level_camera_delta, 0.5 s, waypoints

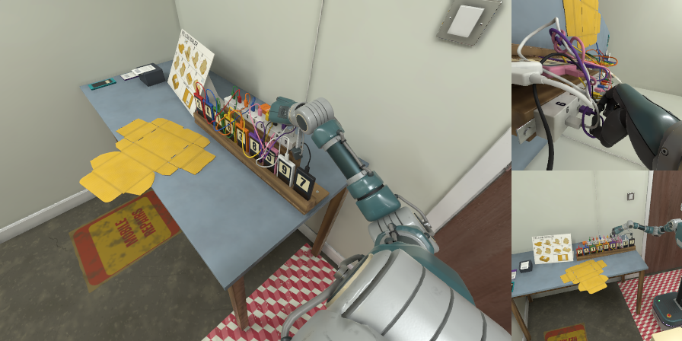R 99 445 662, 31 59 75, -93 0 38, 0, tips 17 37 107, 19 54 109, 6 44 74, -9 41 66, -21 39 59. Base. Head -41 46. Camera 1444, 0 72 69, 100 0 0

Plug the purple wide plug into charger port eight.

R500501500500500500501t500507499i500501499m500500500r500500500l500501499 B500500500
